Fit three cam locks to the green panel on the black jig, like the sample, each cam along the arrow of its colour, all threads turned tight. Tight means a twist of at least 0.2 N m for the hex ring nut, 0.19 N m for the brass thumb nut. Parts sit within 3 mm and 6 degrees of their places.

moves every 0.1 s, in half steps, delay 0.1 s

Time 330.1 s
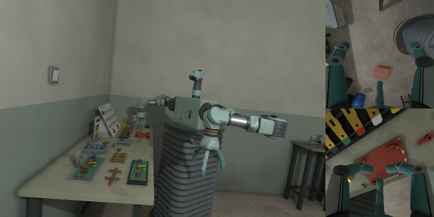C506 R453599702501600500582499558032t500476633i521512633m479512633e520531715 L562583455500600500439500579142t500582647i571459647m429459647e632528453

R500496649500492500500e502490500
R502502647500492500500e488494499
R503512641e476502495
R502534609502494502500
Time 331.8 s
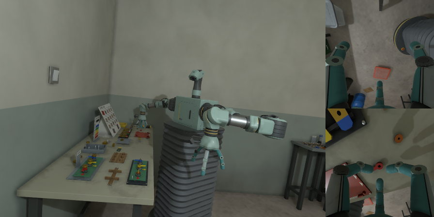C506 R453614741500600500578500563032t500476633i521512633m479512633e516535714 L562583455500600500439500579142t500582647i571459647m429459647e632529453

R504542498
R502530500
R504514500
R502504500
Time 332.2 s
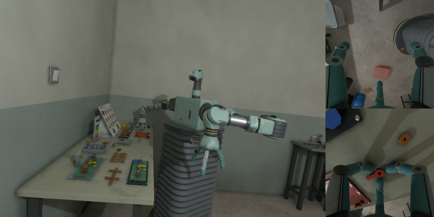C506 R453621740500600500578500563032t500476633i521512633m479512633e515540714 L562583455500600500439500579142t500582647i571459647m429459647e632529453

Rt500499500
Rm499500500
Ri500501500
Rt500504500i496498500m503498500
Rt500505500m504498500
hold
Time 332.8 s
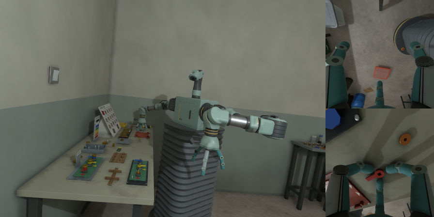C506 R453621740500600500578500563029t500478632i519511632m480512632e514540714 L562583455500600500439500579142t500582647i571459647m429459647e632529453

Rt500503500i496498500m504498500
Rt500503501i496498501m504498501
Rm504498501
Rt500503500i496498500m504497500
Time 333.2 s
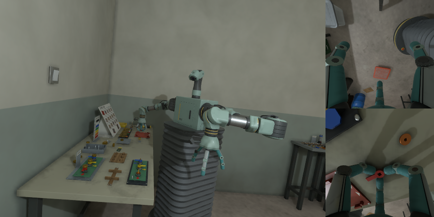C506 R453621740500600500578500563020t500482632i516509632m484509632e514540714 L562583454500600500439500579142t500582647i571459647m429459647e632529453

Rt500500499i499499499m501499499
Rt500502498i496498497m503498497
Rt500504498i494497496m506497496
R502496500t500505498i493496496m507496496
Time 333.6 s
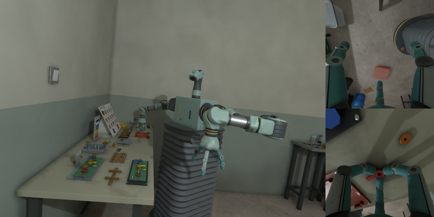C506 R453621740500600500578500563017t500483632i514508632m486508632e515540714 L562583455500600500439500579142t500582647i571459647m429459647e632529453

R502480500t500504498
R502456500
R502420500
R503394490498502500500e519448506
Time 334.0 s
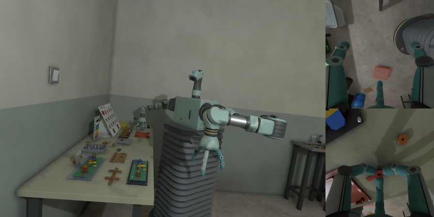C506 R453617740500600500578500563016t500483632i514508632m487508632e515539714 L562583455500600500439500579142t500582647i571459647m429459647e632529453

R505396454498508500500e531452507
R508420412500512500500e540468506
R507456376500516500500e540488504
R507480358500516500500
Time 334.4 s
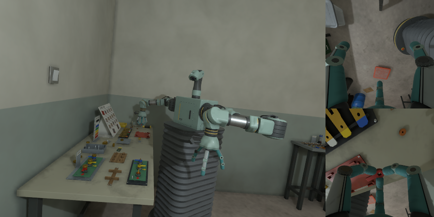C506 R454600728500600500582500558016t500483632i514508632m487508632e522530715 L562583455500600500439500579142t500582647i571459647m429459647e632529453

R508494350498516500500
R508498348498516500500e500510500
R508498348498516500500e486516498
R508498348498518500500e472522497
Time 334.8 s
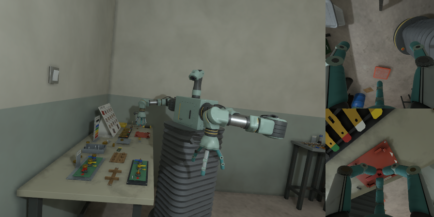C506 R454600705500600500586500551016t500483632i514508632m487508632e523530715 L562583455500600500439500579142t500582647i571459647m429459647e632528453

R508498350500518500500e452520493
R510498350500518500500e439520489
R508498350498516500500e425516486
R508498350498516500500e406516476
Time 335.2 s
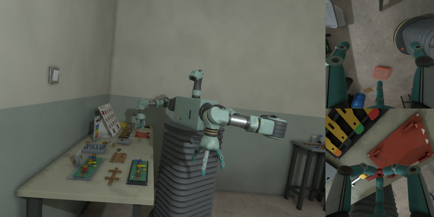C506 R455600677500600501591500541016t500483632i514508632m487508632e516534714 L562583454500600500439500579142t500582647i571459647m429459647e632529453

R508498350498516500500e395510470
R508496350498518500500e378500457
R508498352498518500500e365484443
R508498352498518500500e357474426
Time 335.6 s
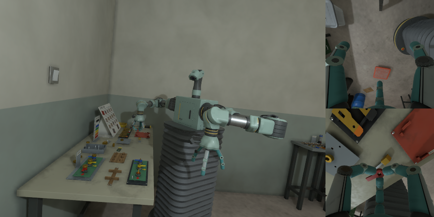C506 R456600650500600500595500532016t500483632i514508632m487508632e498536710 L562583455500600500439500579142t500582647i571459647m429459647e632528453

R508498350498518500500
R508496350498518500500
R508496350498518500500
R508496350498516500500
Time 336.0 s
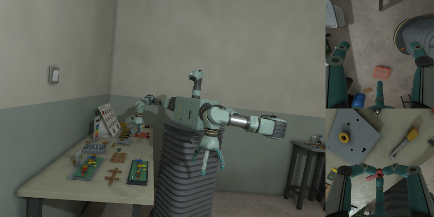C506 R456600624500600500598500522016t500483632i514508632m487508632e471530695 L562583454500600500439500579142t500582647i571459647m429459647e632529453

R508496350498516500500e385472341
R508498350498518500500e401478334
R508498350500518500500
R508498352498518500500
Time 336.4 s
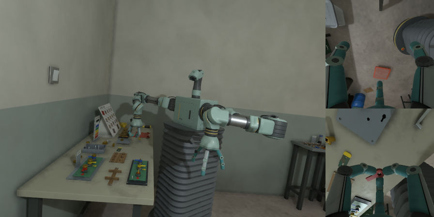C506 R457600597500600500599500512016t500483632i514508632m487508632e449525668 L562583454500600500439500579142t500582647i571459647m429459647e632528453

R509496364498514500500
R507496382498512500500
R505496414498508500500
R504498444498506500500
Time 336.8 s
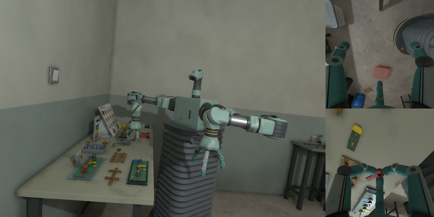C506 R458599571500600500600500503016t500483632i514508632m487508632e439525637 L562583454500600500439500579142t500582647i571459647m429459647e633528453

R503498474
Rt500504497i495496497m505497497
hold
hold
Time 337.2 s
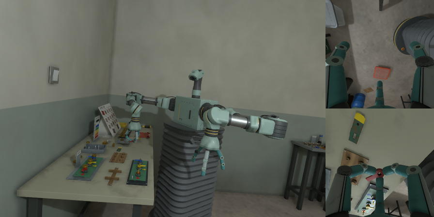C506 R458599567500600500600500501016t500483632i514507632m487508632e438525633 L562583454500600500439500579142t500582647i571459647m429459647e633528453

hold
hold
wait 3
B501502504
B504507518
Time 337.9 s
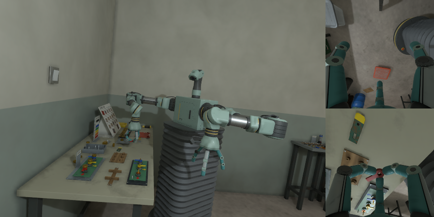C506 R458599567500600499600500501016t500483631i514507632m487508632e438526634 L562583454500600500439500579142t500582647i571459647m429459647e633528453

B508514537
R502500496 B512521554
B514525563
R505498494502500502500 B515526565
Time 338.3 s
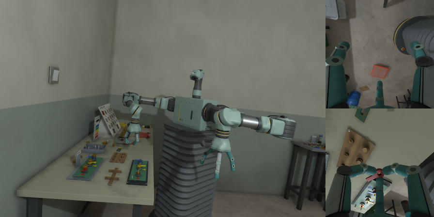C506 R461600549501600499599499512016t500483631i514507632m487508632e435526617 L577583448500600500431500572142t500582647i571459647m429459647e644528453

B513523558
B510518545
B506510527
B504504514
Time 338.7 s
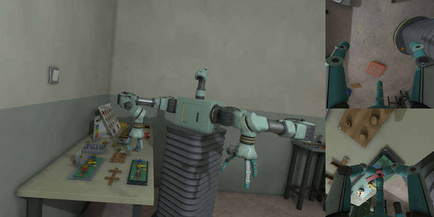C506 R469600522500600500596500527016t500483631i514507632m487508632e432525583 L599584440499600501421499561142t500582647i571459647m429459647e666528457

B507503518
B514507535
B521511553
B525514562
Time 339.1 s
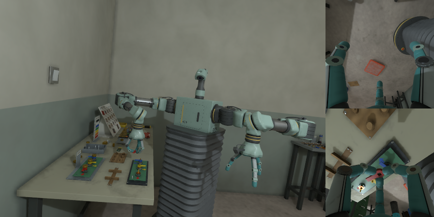C506 R471600513500600499594500534016t500483631i514507632m487508632e431526571 L606582440500600499417500555142t500582647i571459647m429459647e672528459

B525515564
B523514559
Ri494497496m505496497 B518510547
B511506528
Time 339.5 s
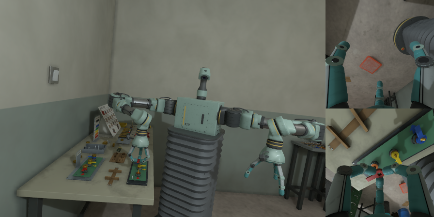C506 R481600483500600500587500550016t500483631i514507632m487508632e431526536 L626584435499600501408499540142t500582647i571459647m429459647e687528468

hold
hold
hold
hold
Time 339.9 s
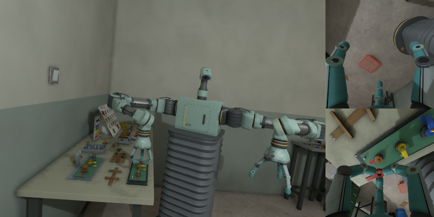C506 R483600480500600499585500552016t500483632i514507632m486507632e432525526 L630583436500600500407500537142t500582647i571459647m429459647e691528471

hold
hold
hold
hold
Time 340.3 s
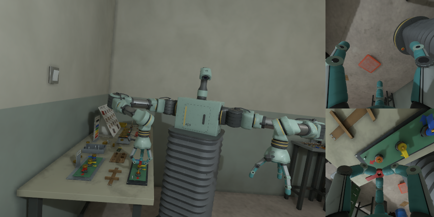C506 R483600479500600500585500552016t500483632i514507632m486507632e432526526 L630583435500600500407499537142t500582647i571459647m429459647e691528470

hold
hold
hold
hold
R496512504500498500500
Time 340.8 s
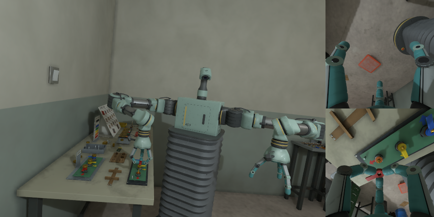C506 R483600479500600500585500552016t500483632i514507632m486507632e432525526 L630583436500600500407500537142t500582647i571459647m429459647e691528470

R494526503500496500500
R491534505500494500500
R492532503500494500500
R494520503
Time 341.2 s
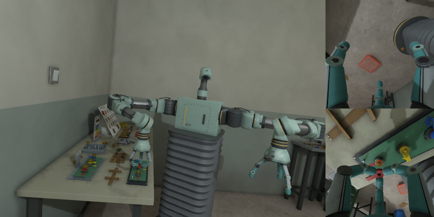C506 R482604480500600500584500554016t500483632i514507632m486507632e432528526 L630583436500600500407499537142t500582647i571459647m429459647e691528470

R498510504500498500500
hold
hold
hold
hold
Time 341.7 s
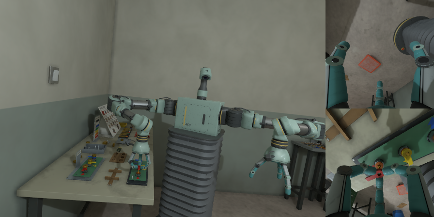C506 R481606480500600500583500556016t500483632i514507632m486507632e432529526 L630583436500600500407500537142t500582647i571459647m429459647e691528470

hold
hold
R500496500
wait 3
R500508504
R500518504
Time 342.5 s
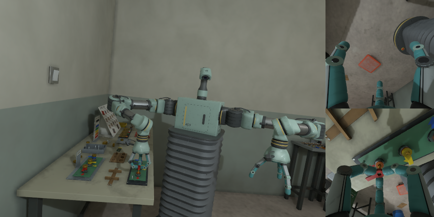C506 R482606479500600500583500556016t500483632i514507632m486507632e432529526 L630583436500600500407499537142t500582647i571459647m429459647e691528470

R500526504
R498524502
hold
Rt500504498i495496497m506497496
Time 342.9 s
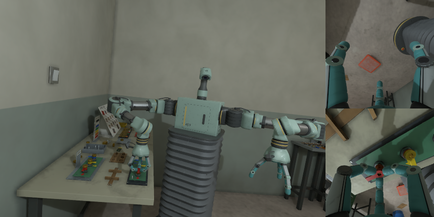C506 R481611480500600500583500556016t500483632i514507632m486507632e432532526 L630583436500600500407500537142t500582647i571459647m429459647e691528470

R500498502
hold
hold
R500502502500502500500
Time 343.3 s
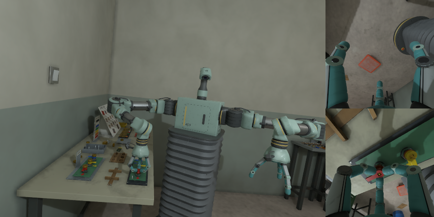C506 R481611480500600500583500556016t500483632i514507632m487508632e432532526 L630583436500600500407499537142t500582647i571459647m429459647e691528470

R500508502
R500512504
R500510504
R500506502500496500500
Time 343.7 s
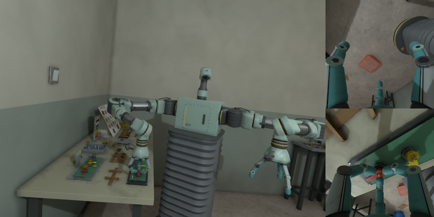C506 R481613480500600500584500555016t500483632i514507632m487508632e432533526 L630583436500600500407499537142t500582647i571459647m429459647e691528470

R500502502500492500500
hold
hold
hold
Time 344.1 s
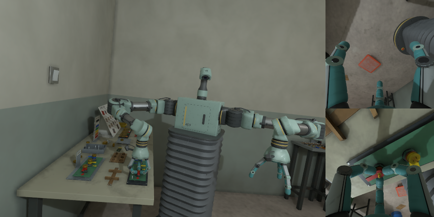C506 R481613480500600500582500558016t500483632i514507632m487508631e432534525 L630583436500600500407499537142t500582647i571459647m429459647e691528470

Rt500502499i497498499m503498499
Rt500501500i499500500m501500500
Rt500498500i501501500m499501500
Rt500497500i502501500m498501500
Rt500496499i503502499m497502499
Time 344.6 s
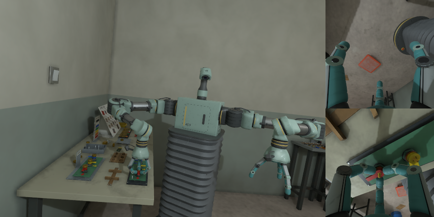C506 R482613480500600500582500558019t500481632i515508632m486508632e432534525 L630583436500600500407499537142t500582647i571459647m429459647e691528470

Rt500494500i507504500m493504500
Ri506504500
hold
hold
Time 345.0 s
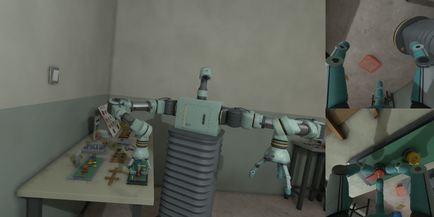C506 R482613480500600500582500558032t500475632i521511632m480512632e432534525 L630583436500600500407499537142t500582647i571459647m429459647e691528470

hold
R500486502
R500468502
R498436502
R496404504
